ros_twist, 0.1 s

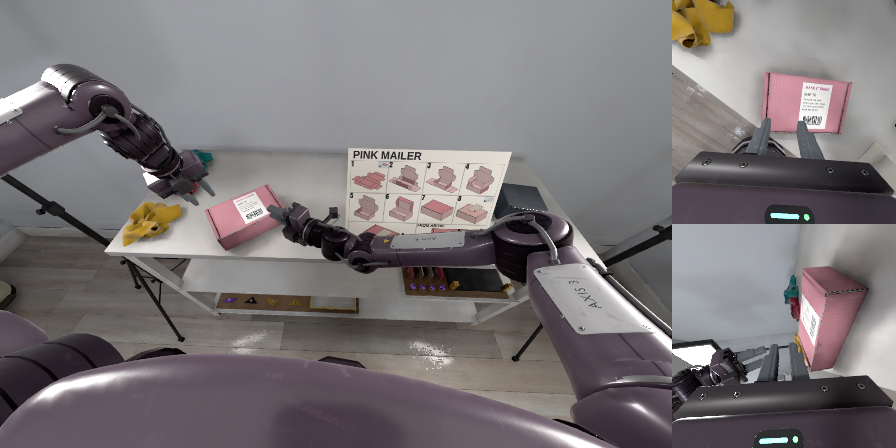R 499 245 138, 42 90 -11, -4 -10 -99, 14. L 486 424 186, 25 0 -97, 68 -71 17, 36. Base. Head 9 53. Camera 129 14 612, 60 9 -80, 15 -99 0

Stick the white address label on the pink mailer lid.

finished: true
